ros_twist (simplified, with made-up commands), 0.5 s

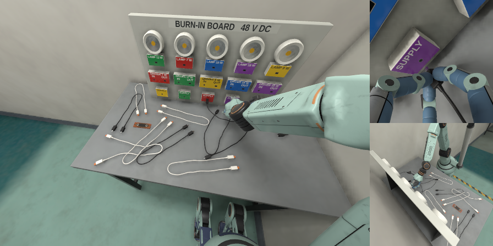R 550 63 863, 78 -5 -62, -62 -20 -76, 5, tips 0 -7 143, 13 3 145, -11 3 145. Base. Head 10 54. Camera 74 223 1323, 58 10 -80, 17 -99 0

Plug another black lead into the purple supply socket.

twist: {linear: {x: 0.022, y: 0.001, z: 0.009}, angular: {x: 0.00, y: 0.15, z: 0.01}}
gripper: {position: 0.017}
thumb: {thumb_x: 0.000, thumb_y: 0.017, thumb_z: -0.011}
index: {index_x: -0.018, index_y: -0.011, index_z: -0.020}
middle: {middle_x: 0.019, middle_y: -0.010, middle_z: -0.020}
cmd_vel: {linear: {x: 0.000, y: 0.000}, angular: {z: 0.000}}
head: {pan: 0.00, tilt: 0.00}
